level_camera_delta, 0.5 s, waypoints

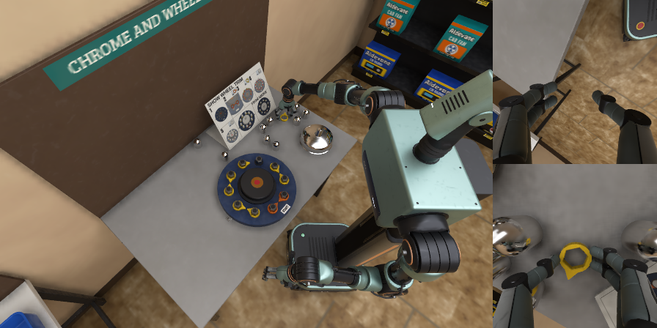R 232 1275 1064, 0 100 0, -99 0 -12, 43, tips 0 -31 145, 12 30 146, -12 30 146. L 114 1130 143, -34 94 0, 90 33 -27, 52, tips 0 35 146, 12 -34 146, -12 -34 146. Base. Camera 1292, 0 87 50, 100 0 0

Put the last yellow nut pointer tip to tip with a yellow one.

R497459494500482500484t500511496i500491499m500491499 L500500500500500500501t500499500i500500500m500500500
